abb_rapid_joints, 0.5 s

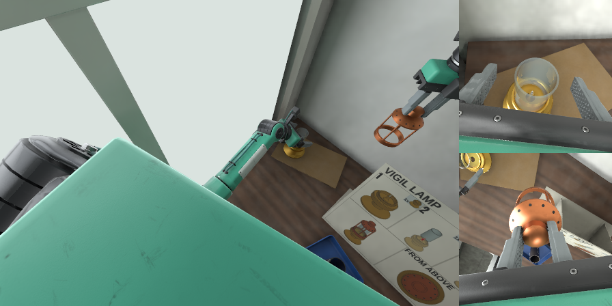R joints 87 32 -76 84 85 -102 -149, 668 -172 424, 0 0 -100, 34 -94 0, 31. L joints 16 -5 -9 83 24 -49 148, 712 54 124, 69 -46 -56, -56 -83 -1, 98. Torso joints 814. Base. Camera 116 36 791, 45 29 -84, 53 -85 0
T_ROB_R: MoveAbsJ [86.6,31.5,-75.6,83.9,85.4,-101.9,-148.6], vmax, fine, tool0;
T_ROB_R: g_MoveTo 30.9;
T_ROB_L: MoveAbsJ [16.4,-4.9,-9.0,83.1,24.2,-49.3,147.7], vmax, fine, tool0;
T_ROB_L: g_MoveTo 97.9;
Set_torso [814.3];
Set_base [0.0,0.0,0.0];

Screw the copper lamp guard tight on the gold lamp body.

T_ROB_R: MoveAbsJ [86.9,25.8,-75.7,80.1,84.6,-101.9,-146.8], vmax, fine, tool0;
T_ROB_R: g_MoveTo 0.7;
T_ROB_L: MoveAbsJ [15.6,-4.2,-9.1,77.1,30.3,-41.4,142.0], vmax, fine, tool0;
T_ROB_L: g_MoveTo 100.2;
